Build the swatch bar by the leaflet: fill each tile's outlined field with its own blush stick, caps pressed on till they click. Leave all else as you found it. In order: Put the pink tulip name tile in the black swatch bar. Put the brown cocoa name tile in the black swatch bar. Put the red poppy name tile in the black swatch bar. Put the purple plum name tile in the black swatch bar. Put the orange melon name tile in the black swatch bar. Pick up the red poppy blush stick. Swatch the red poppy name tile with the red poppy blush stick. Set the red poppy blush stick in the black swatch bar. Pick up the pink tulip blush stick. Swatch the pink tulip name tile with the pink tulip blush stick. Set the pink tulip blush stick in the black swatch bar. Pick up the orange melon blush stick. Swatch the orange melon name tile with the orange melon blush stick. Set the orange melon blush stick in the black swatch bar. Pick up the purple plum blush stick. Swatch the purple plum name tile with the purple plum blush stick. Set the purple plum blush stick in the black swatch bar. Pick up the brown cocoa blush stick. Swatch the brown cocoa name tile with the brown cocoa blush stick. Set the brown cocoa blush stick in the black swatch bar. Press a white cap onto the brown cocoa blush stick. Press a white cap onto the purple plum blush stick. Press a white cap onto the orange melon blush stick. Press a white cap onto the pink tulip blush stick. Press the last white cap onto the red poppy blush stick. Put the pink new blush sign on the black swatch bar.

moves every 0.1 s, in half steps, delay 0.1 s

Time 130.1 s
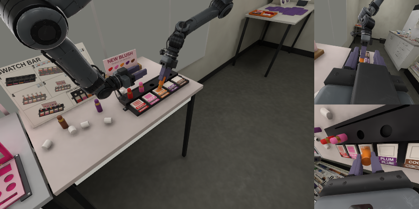C542 R502631445464587466564550559026e590554512 L480598421573500568568500427046e438520338

R461500468
R478500466
R504502476
R511500491
R506498498
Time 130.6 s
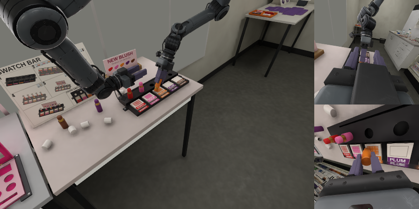C542 R499631439463587466564550559026e586557508 L480598421573500568568500427046e438520338

R500484500
R501466502
R507450507
R512440511
R510448512
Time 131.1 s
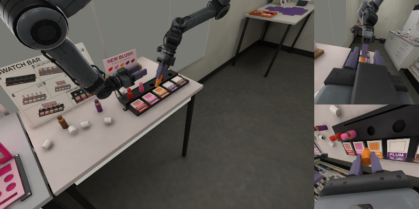C542 R500620440463587466564550559026e587555511 L480598421573500568568500427046e438520338

R508464509
R505482504
hold
hold
R504484488494500506500
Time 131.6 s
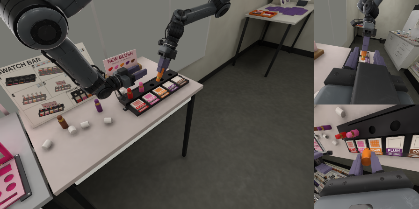C542 R502615441464587466564550559026e588554513 L480598421573500568568500427046e438520338

R510464475488500515500
R519446459479500523500
R523430447470500531500
R515434450463500538500
R501448461457500544500
